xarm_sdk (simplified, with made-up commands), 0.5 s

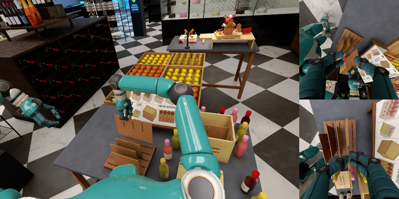R 488 -6 318, 0 0 -100, 88 -48 0, 0, tips 0 -7 144, 12 7 146, -12 7 146. L 435 316 427, 1 -49 -87, 100 1 1, 26, tips 0 22 146, 12 -21 147, -12 -21 147. Base. Camera -132 -125 902, 79 -2 -61, -11 -99 -11
right.set_servo_cartesian([487.9, -5.6, 317.5, 179.8, 0.0, 61.5])
right.set_gripper_position(0)
right.move_thumb(0.0, -7.2, 143.9)
right.move_index(11.5, 6.6, 145.7)
right.move_middle(-11.5, 6.7, 146.0)
left.set_servo_cartesian([435.2, 316.0, 427.3, 179.5, 29.6, 90.2])
left.set_gripper_position(172)
left.move_thumb(0.0, 21.8, 145.7)
left.move_index(11.5, -20.9, 146.7)
left.move_middle(-11.5, -20.9, 146.7)
base.move(0.0, 0.0, 0.0)

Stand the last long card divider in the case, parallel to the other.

right.set_servo_cartesian([474.2, -106.9, 392.8, 178.8, 0.2, 60.1])
right.move_thumb(0.0, 15.1, 131.2)
right.move_index(11.5, -11.1, 136.1)
right.move_middle(-11.5, -10.6, 136.7)
left.set_servo_cartesian([435.4, 315.9, 426.6, 179.5, 29.6, 90.3])
left.set_gripper_position(175)
left.move_thumb(0.0, 21.7, 145.8)
left.move_index(11.5, -21.3, 146.9)
left.move_middle(-11.5, -21.3, 146.8)
base.move(-0.1, 0.0, 0.0)
